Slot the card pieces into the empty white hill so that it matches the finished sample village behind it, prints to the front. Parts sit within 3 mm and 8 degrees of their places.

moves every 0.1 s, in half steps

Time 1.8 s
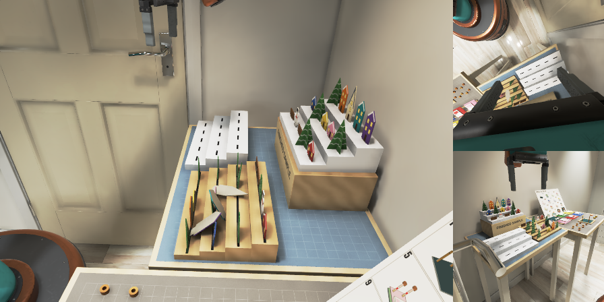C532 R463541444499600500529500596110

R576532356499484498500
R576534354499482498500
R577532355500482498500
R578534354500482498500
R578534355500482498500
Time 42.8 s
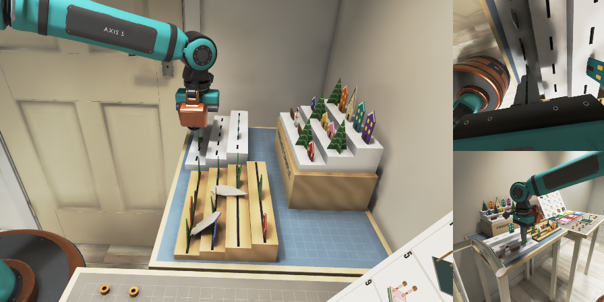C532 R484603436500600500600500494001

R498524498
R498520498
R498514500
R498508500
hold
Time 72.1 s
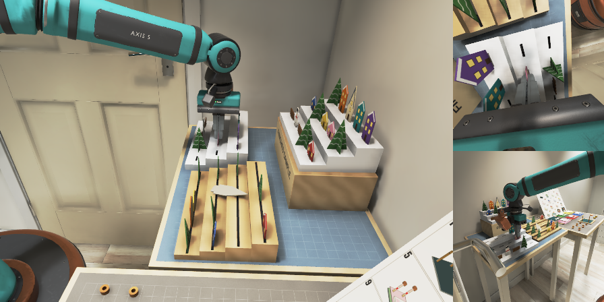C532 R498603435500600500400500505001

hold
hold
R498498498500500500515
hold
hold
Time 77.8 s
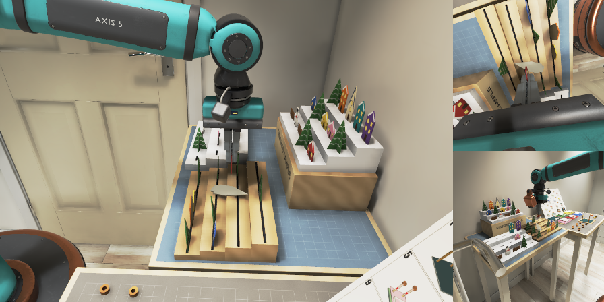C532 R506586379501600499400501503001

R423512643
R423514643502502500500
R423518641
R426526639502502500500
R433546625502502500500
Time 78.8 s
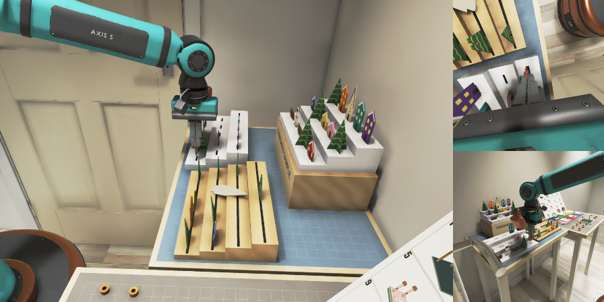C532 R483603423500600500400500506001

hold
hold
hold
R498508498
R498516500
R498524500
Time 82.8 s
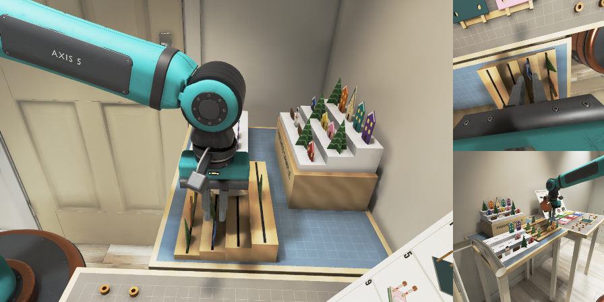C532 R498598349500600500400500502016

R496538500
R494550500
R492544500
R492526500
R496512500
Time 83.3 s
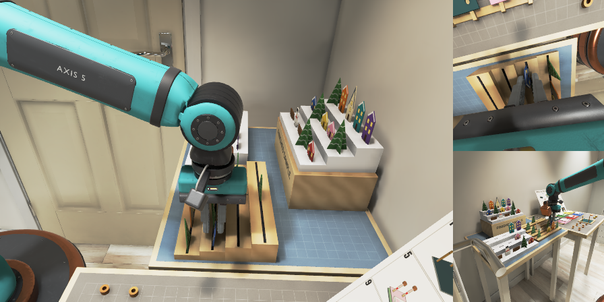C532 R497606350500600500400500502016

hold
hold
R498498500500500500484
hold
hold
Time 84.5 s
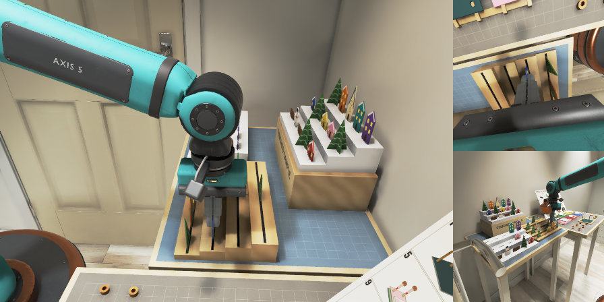C532 R497600350500600500400500502001

R499400574
R500422616500502500500
R501454650
R501476664
R503490668
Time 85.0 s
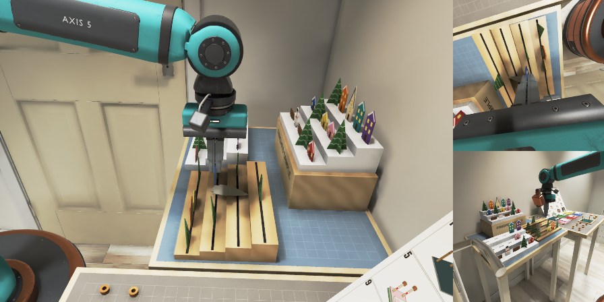C532 R498585369500600500400500503001

R503496668
R501500668502502500500
R501500668
R501498668502502500500
R502498668
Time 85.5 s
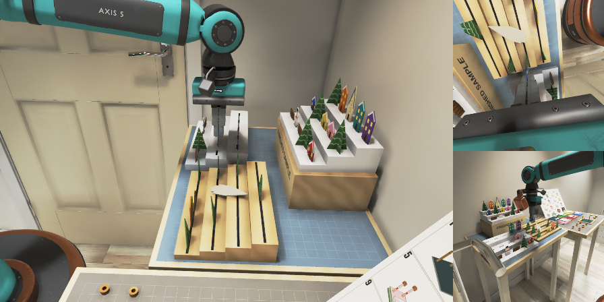C532 R499584408500600499400500504001

R502500668
R501500670502502500500
R501500668
R501500668
R502502668
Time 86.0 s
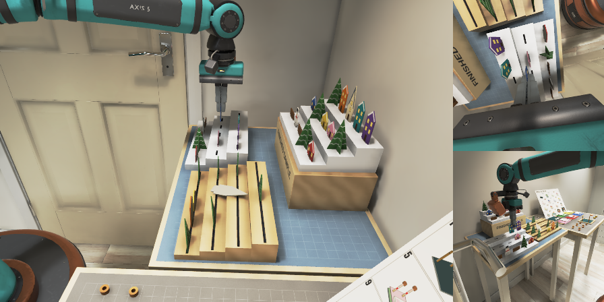C532 R499585443500600499400500505001

R502510666
R502532652502502500500
R500556628
R500568582
R498566542
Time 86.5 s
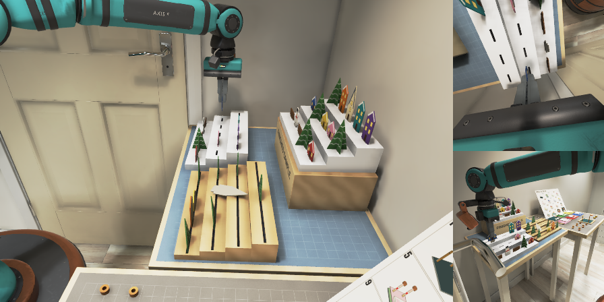C532 R500591471500600499400500506001

R499544510
R498522500
hold
hold
hold
R498506498
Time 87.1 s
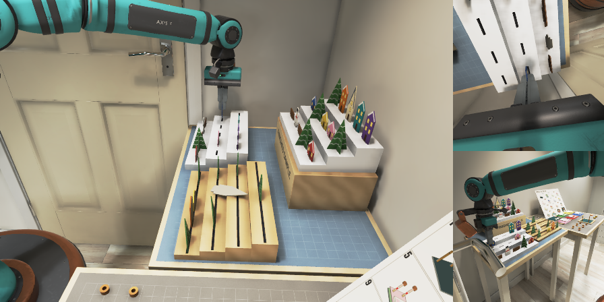C532 R500598474500600500400500506001

R498516498
R498522498
R498524500
R498520500
R498516500
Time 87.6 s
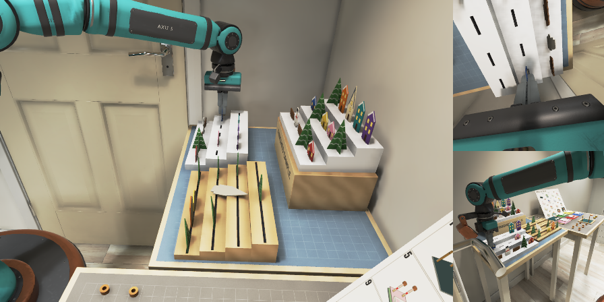C532 R500603474500600500400500506001

hold
hold
hold
R498498498500500500515
hold
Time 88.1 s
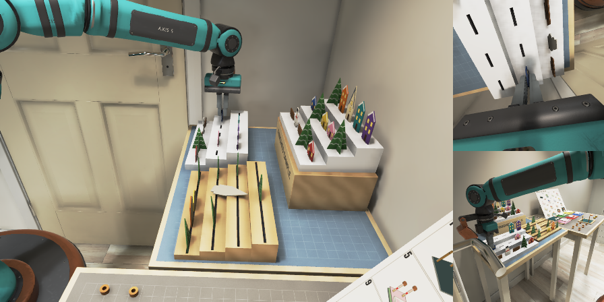C532 R500604474500600500400500506016

hold
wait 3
R498468494
R497440482
R497420444500498498500
R494424402
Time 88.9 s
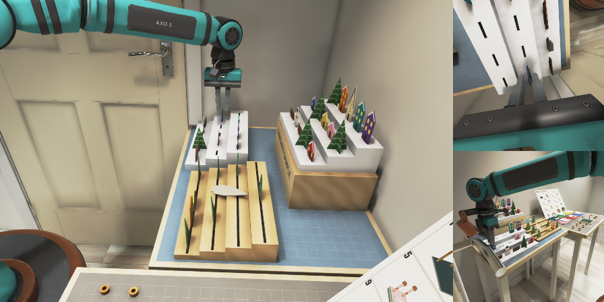C532 R500597472500600500400500506016

R494446362
R494470342500498500500
R494490334
R494500332500496500500
R495502332
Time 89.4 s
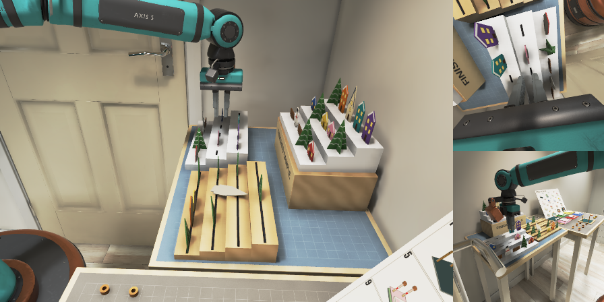C532 R500591444500600501400500504016

R493504332498496500500
R494506334
R493510342
R495518374
R496524412
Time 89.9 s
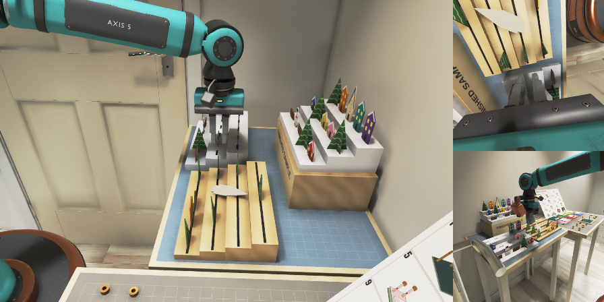C532 R499593407500600501400500502016

R497520452
R498512478
hold
hold
hold
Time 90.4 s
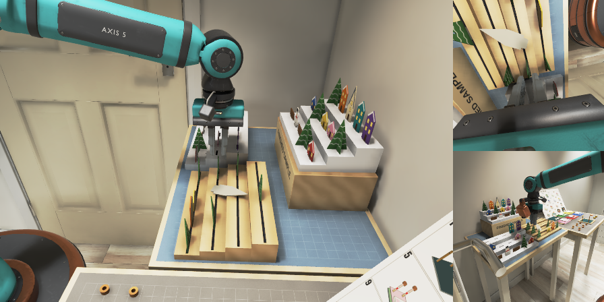C532 R498596402500600500400500502016

R498518500
R498536500
R498548498
R498542498
R498526498
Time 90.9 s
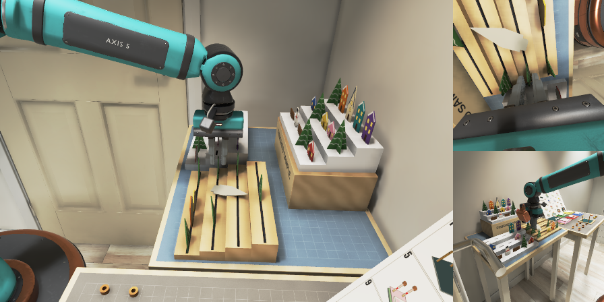C532 R499603402500600500400500502016

hold
hold
hold
R498498500500500500484
hold
hold
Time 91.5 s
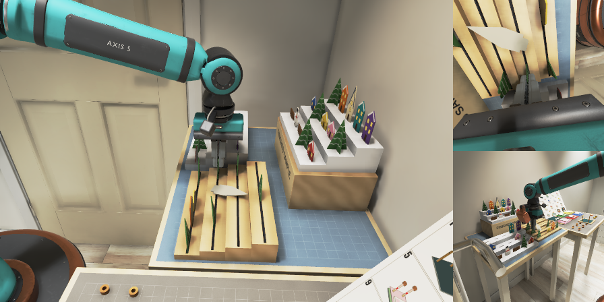C532 R499604402500600500400500502002

hold
hold
hold
R498470498
R498440504
R497410530
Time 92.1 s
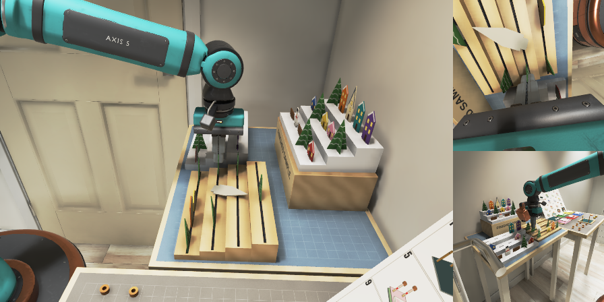C532 R499599402500600500400500502001

R498400566
R498414608500502500500
R501438638
R502462658500504500500
R501478666
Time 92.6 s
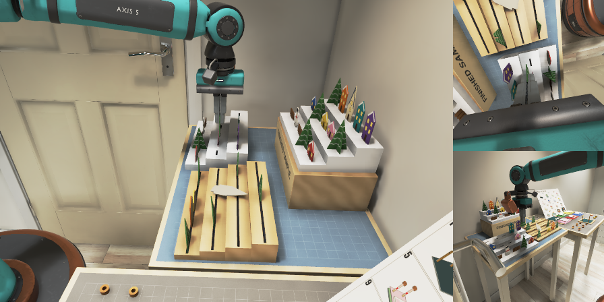C532 R499585427500600499400500504001

R500488668502504500500
R498498664
R499522650
R500546628502502500500
R500562584
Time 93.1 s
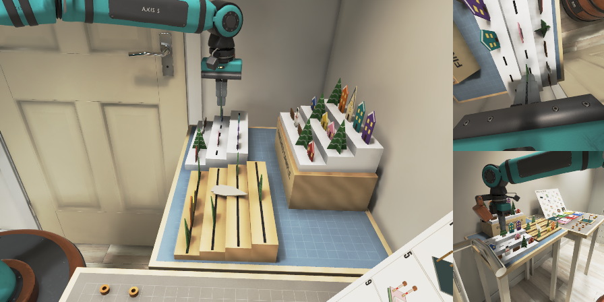C532 R499589458500600499400500505001

R498562542
R499544510
hold
hold
hold
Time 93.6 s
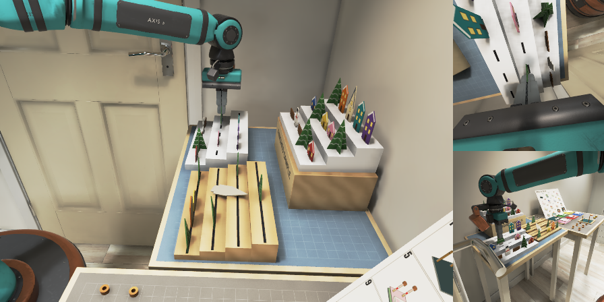C532 R500596461500600500400500506001

hold
R496506498
R496516498
R496524498
R498524498
R498520500
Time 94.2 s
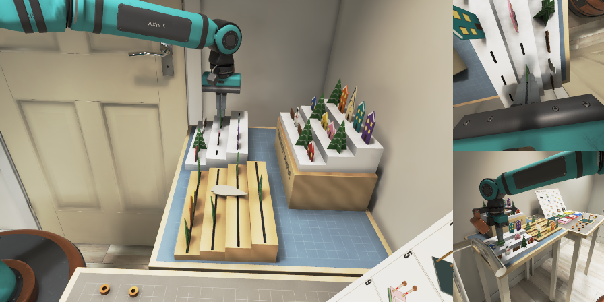C532 R499599461500600500400500506001

R498514500
R498508500
R498502498
hold
hold
R498498498500500500515
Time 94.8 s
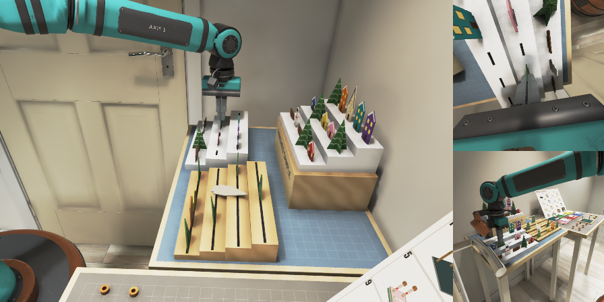C532 R499602461500600500400500506001

hold
hold
hold
hold
hold
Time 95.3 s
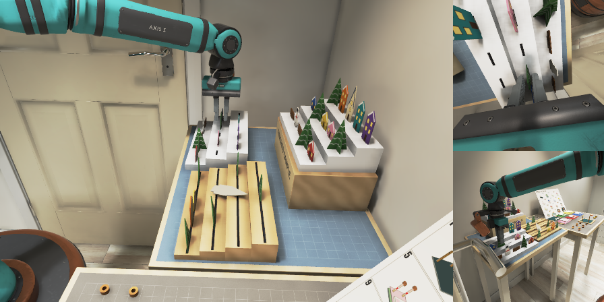C532 R499602461500600500400500506016

hold
R498472500
R498444498
R499404488502494498500
R500384470506486498500
R502396432510472495500
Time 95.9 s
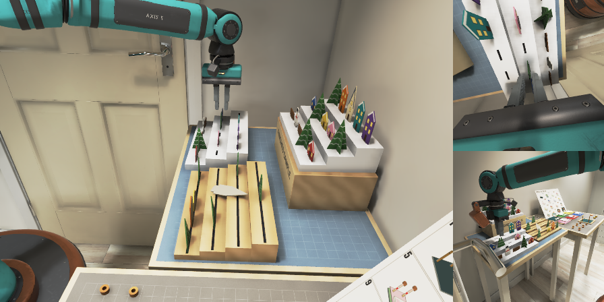C532 R500590460500600501400500503016

R505426392516460496526
R505464364520450496500
R507488354522444498500
R505502355524438500500
R505508357524436502500
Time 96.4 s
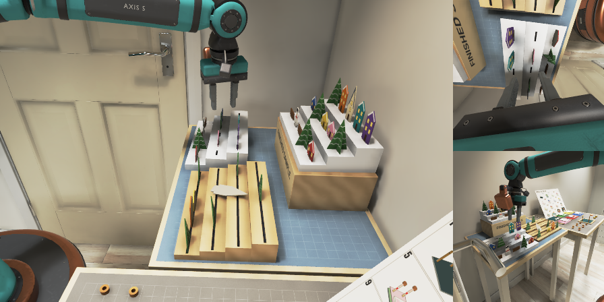C532 R501581434500599515405505469042

R503510358524434504500
R502510357524434506500
R501512354523436508500
R501516353521438512500
R500528352520442514500
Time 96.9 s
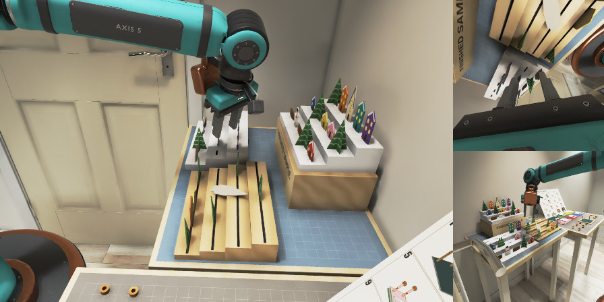C532 R502584404485594530429510430042

R500544357516446513500
R498572388512458511500
R498594427506472508500
R497594466502484506500
R497576488
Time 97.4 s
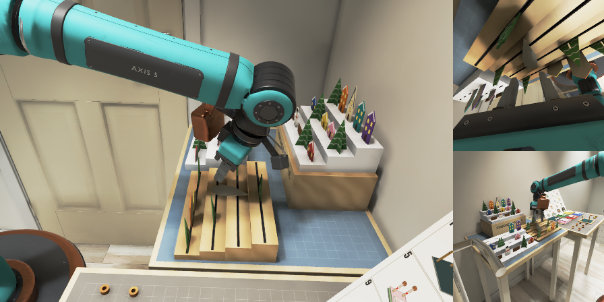C532 R502599383469590532451513414042

R498542497
R497518499
hold
hold
R499498498
hold
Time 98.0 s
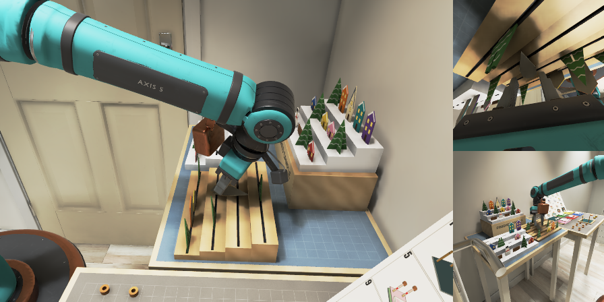C532 R502605383469590531451513413042

R499500498502502499500
R497506499503502498500
R497512499505502497500
R497514499
R497512499
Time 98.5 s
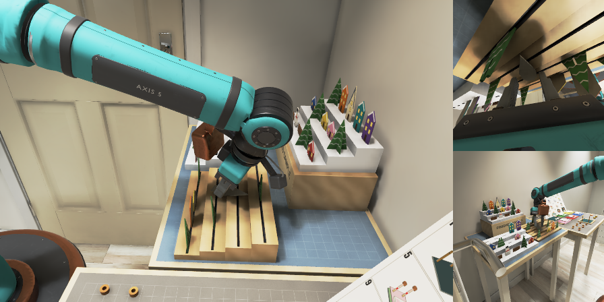C532 R502607383470589533451515414042

R497508499
hold
hold
hold
R499498498499502498483
hold
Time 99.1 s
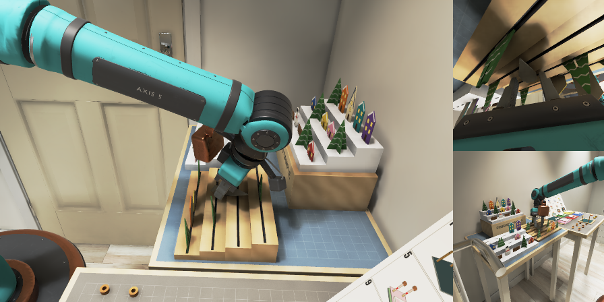C532 R502608383470590533451515414039

hold
hold
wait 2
R497470499
R496444500497496495500
R493432511483488471500
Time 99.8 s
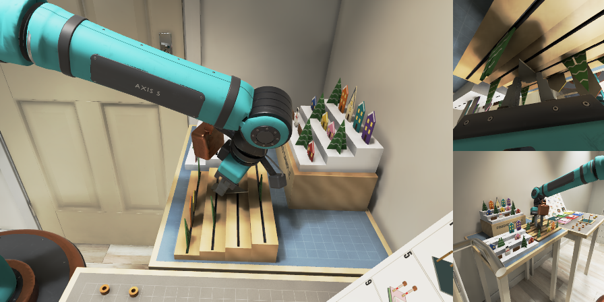C532 R502605383471590533450515414031

R487442526468480445500
R485464540457474421500
R486478545452470407500
R489490546455468399500
R489494548460468398500
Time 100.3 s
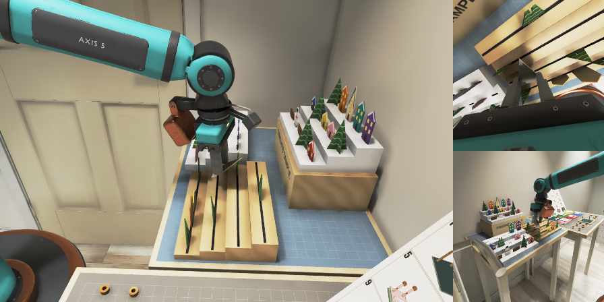C532 R501598389510599507470510405031

R487496549468470403500
R486496550477474413500
R485500545484476426500
R487508538489480441500
R489514529494484458500
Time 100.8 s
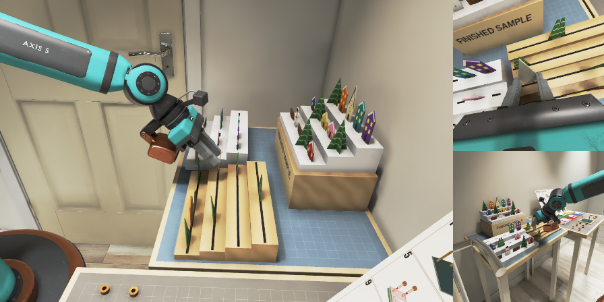C532 R499598399570571496494501400031

R491512519
hold
hold
hold
hold
R498506500500498500500
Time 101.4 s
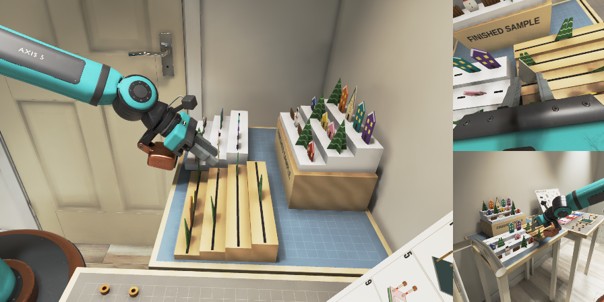C532 R498600402577564499498500400031

R498516500500496500500
R498524500
R498526500
R498522500
R498516500
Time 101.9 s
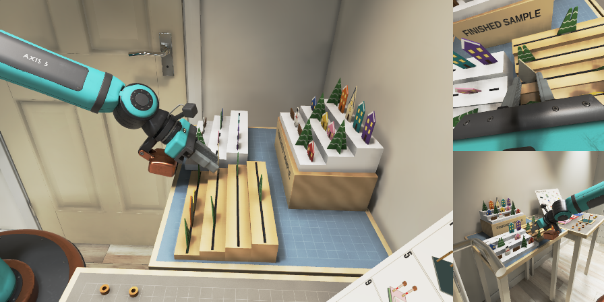C532 R498605402576564500500500400031

R498508500
hold
hold
hold
R498498498500500500510
R498498498500500500508
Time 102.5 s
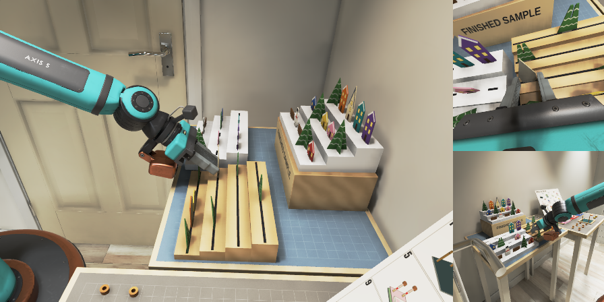C532 R498606402577564500500500400041

hold
R498498500
hold
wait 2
R498474500
R498446498500502500500
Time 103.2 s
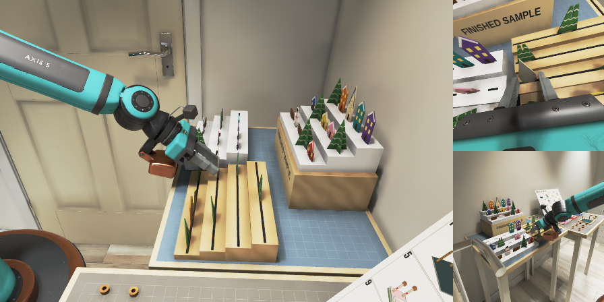C532 R498604402576565500500500400039

R496410492500514508500
R492392484502532518500
R483404464507558532500
R476432445511578541500
R469470432519594548500
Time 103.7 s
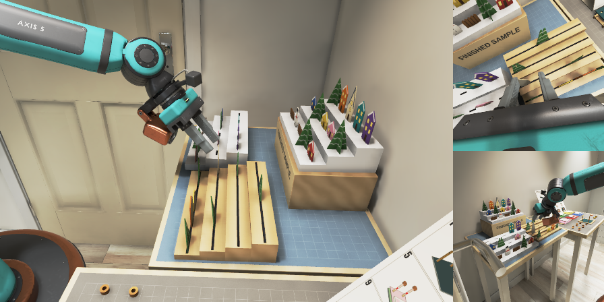C532 R495587395560577480467501406039

R467494426524600549477
R465512428533602547500
R465520432538604543500
R467528439545604535500
R470536444547602528500
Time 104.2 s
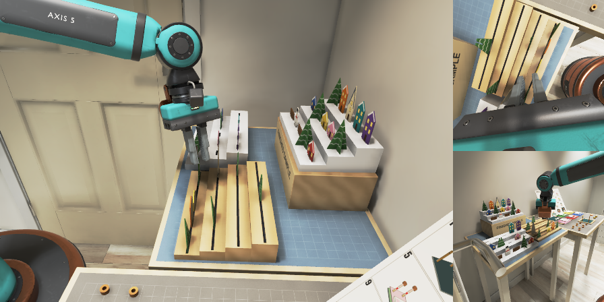C532 R489590382515596476412502452016

R475546453546594520500
R482554463544584513500
R488550478533562508500
R492538489522540504500
R496520496510520501500
